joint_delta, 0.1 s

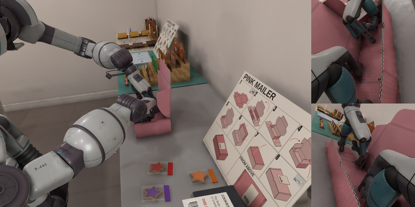R joints 43 50 -46 117 64 -38 -9, 585 -70 18, 13 33 -94, 55 76 34, 0, tips 30 54 100, 26 59 154, 8 54 93. L joints 62 50 -65 122 40 -59 8, 593 88 25, 21 14 -97, -54 84 0, 45, tips 21 -14 150, 22 -103 152, 8 -54 93. Torso joints 514. Base. Camera 518 -1003 571, 10 89 -45, 99 -15 -9

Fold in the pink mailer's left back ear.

R500493493487490496497500t499500501i499502501m500500500 L480575509530532560456501t500500500i500501500m500500499 T499 B500500500
